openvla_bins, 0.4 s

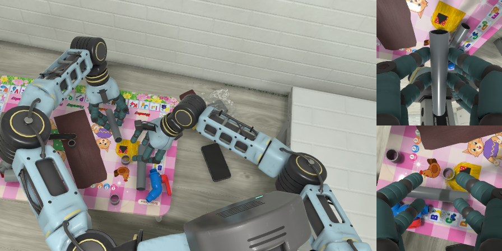R -130 66 1239, -60 46 65, -14 -87 48, 37, tips 19 -27 131, 19 27 131, -19 27 131, -19 -27 131. L -209 -16 1228, 14 75 65, 94 -31 15, 14, tips 19 15 130, 19 -15 131, -19 -15 131, -19 15 131. Camera 1488, 10 -49 -87

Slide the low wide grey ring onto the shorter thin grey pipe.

97 128 143 124 134 178 86 128 128 128 128 128 128 128 128 128 128 128 128 85 126 92 106 127 83 1 128 128 128 128 128 128 128 128 128 128 128 128
